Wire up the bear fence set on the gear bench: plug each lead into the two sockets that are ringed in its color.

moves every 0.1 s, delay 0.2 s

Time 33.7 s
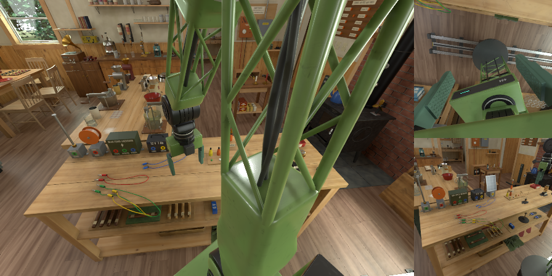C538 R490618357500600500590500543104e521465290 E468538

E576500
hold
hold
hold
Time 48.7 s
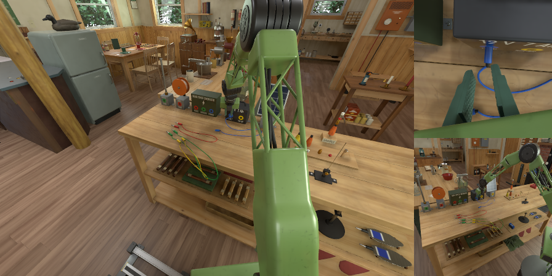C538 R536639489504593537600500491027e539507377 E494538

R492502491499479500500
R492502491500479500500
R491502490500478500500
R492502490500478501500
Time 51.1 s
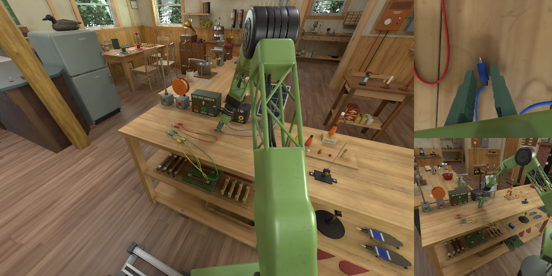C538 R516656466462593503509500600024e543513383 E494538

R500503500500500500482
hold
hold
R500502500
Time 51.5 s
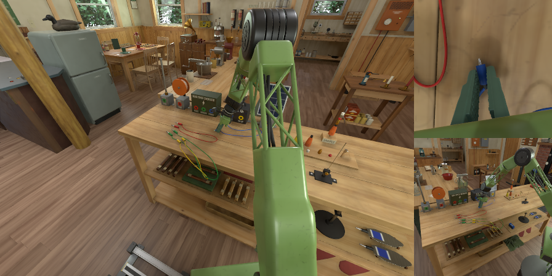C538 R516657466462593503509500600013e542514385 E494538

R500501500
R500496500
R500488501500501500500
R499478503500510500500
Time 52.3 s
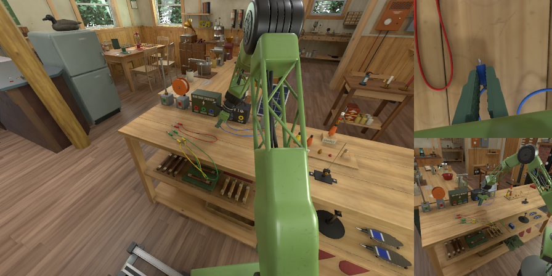C538 R515648468464593511529500596012e542509380 E494538

R489493518500531500500
R490499518500528500500
R492500515500525500500
R492500513500523500500
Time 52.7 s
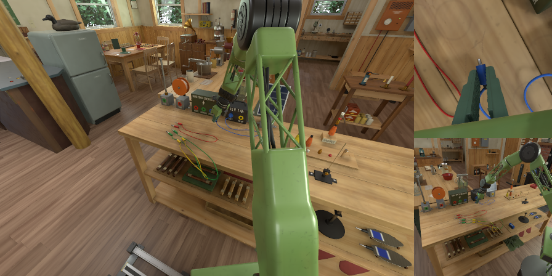C538 R511643476473593526570501571012e537505375 E494538

R493500513500521500500
R494501512501520500500
R495501510500519500500
R495501510500519500500
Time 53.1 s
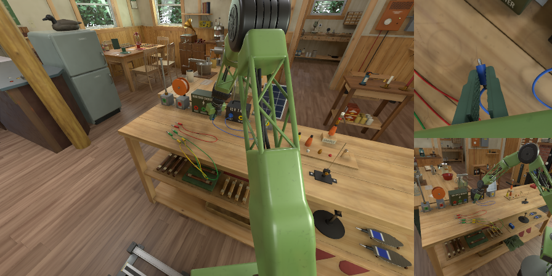C538 R508643481483593533589501545012e531506375 E494538

R495501511500519500500
R494501511500519500500
R495501511500519500500
R495502512500519500500
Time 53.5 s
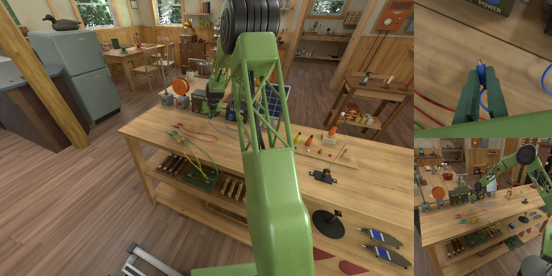C538 R506643486493593537598501518012e526508377 E494538

R496503513500520499500
R497505515500522499500
R496506518500524500500
R497507520500523500500
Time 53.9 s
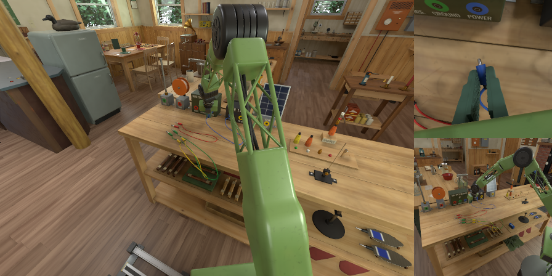C538 R504645491504593537599500489012e521512380 E494538

R499508517500517500500
R500505511501511500500
R500502505
hold
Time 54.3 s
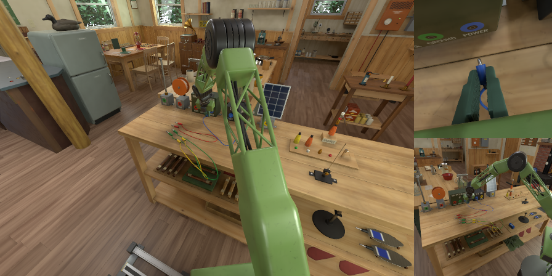C538 R503648499514593534592500460012e516519386 E494538

hold
R502500505
R505500511500501500500
R507501515
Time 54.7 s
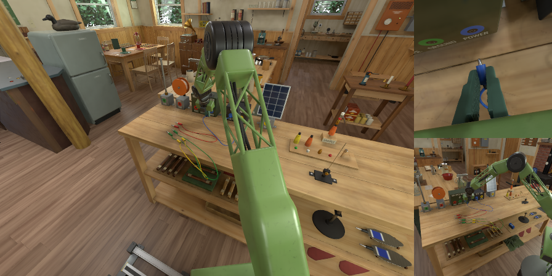C538 R503648500515593534591500458012e515521388 E494538

R507500516
R507500513
R505500511500500500500
R504500509
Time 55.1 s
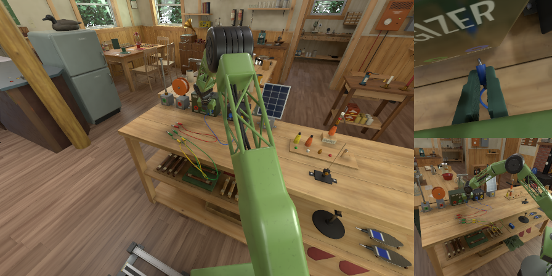C538 R506648506516593534590500457012e517524391 E494538

R503500508
R504500507
R505501510
R504501510
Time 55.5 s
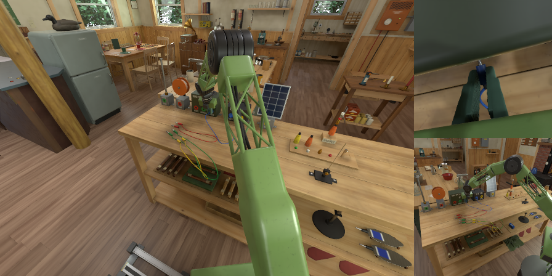C538 R507648509516593533590500457012e518526393 E494538

R504501509
R503501509
hold
hold
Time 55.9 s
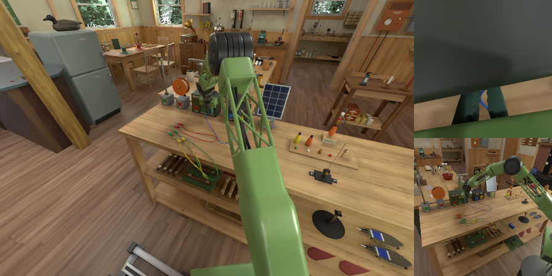C538 R508648511515593532590500457012e518528395 E494538

R501500504
R499500500
R499500499
hold
hold
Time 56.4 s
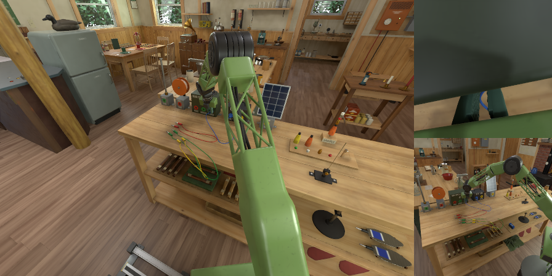C538 R508648511515593533590500457012e518527394 E494538

hold
R501501500500500500514
hold
hold
hold
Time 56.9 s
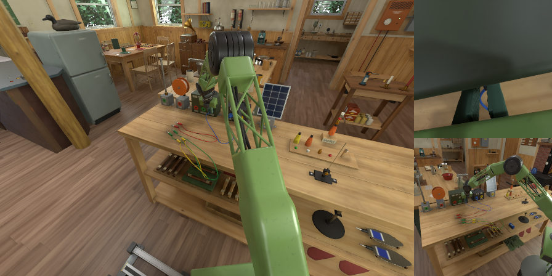C538 R508648511515593534591501458015e518527394 E494538

R500498500
R499491498
R497483494
R492478486
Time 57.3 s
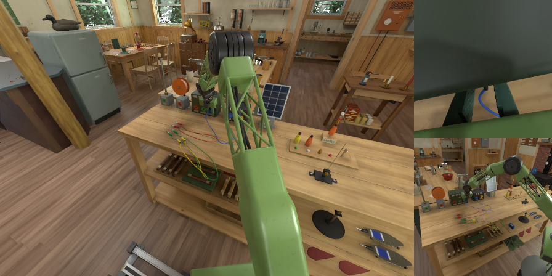C538 R508648511516593534590500457026e518527394 E494538

R487480476
R478488462500495500500
R472497452499488500500
R467502446499480500500
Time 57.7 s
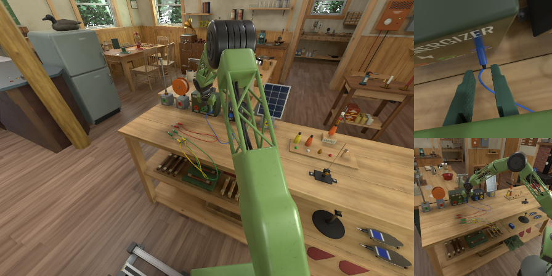C538 R504639503515593534591501458026e517520387 E494538

R466503445500474500500
R469502449500473500500
R472502455499473500500
R474503459499475500500
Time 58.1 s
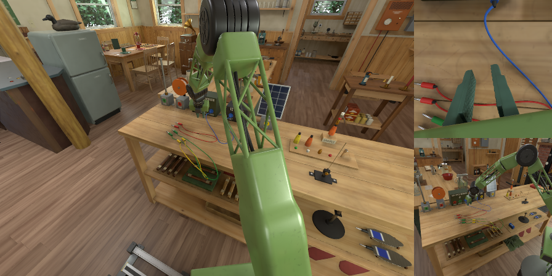C538 R489640480504593538599500489026e513508373 E494538

R476503462499477500500
R478504465499479501500
R479504466500480501500
R479508466500482500500
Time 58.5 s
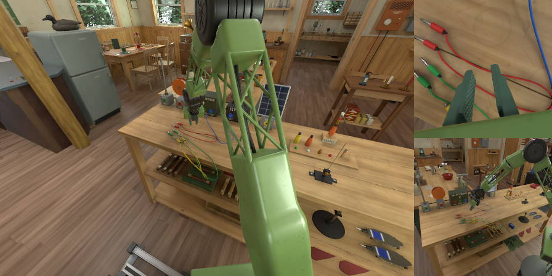C538 R479641462491593536597500525026e511501364 E494538

R479513465499483500500
R482514469499486500500
R486512477500490500500
R491509486500494500500
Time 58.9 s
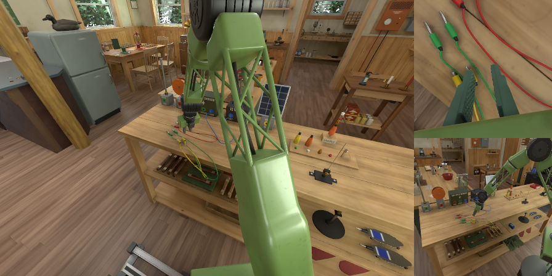C538 R470645448482593532587500549026e509498358 E494538

R497505495
hold
hold
R500500500
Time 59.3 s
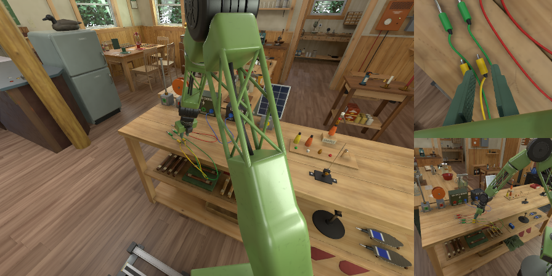C538 R466648442479593531583500555026e506498358 E494538

R500500500500500500494
R498501501500498500500
R496502503500496500500
R496507504500493500500
R497512502500490500500
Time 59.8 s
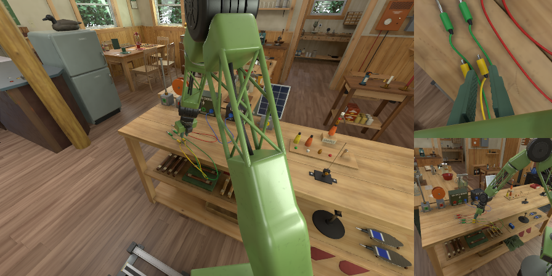C538 R466649443479593531582500557020e506498358 E494538

R498514501500492501500
R498513500500495501500
R499510500500498500500
R500507501500500500495
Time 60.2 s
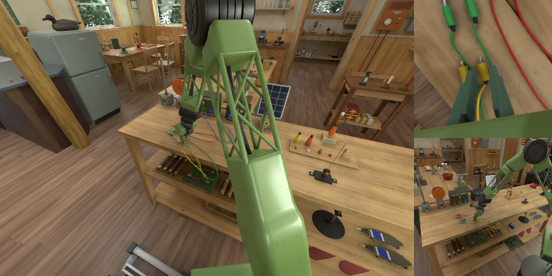C538 R465653444475593528575500566020e506501362 E494538

R500504500500500500500
hold
hold
R500500500500500500485
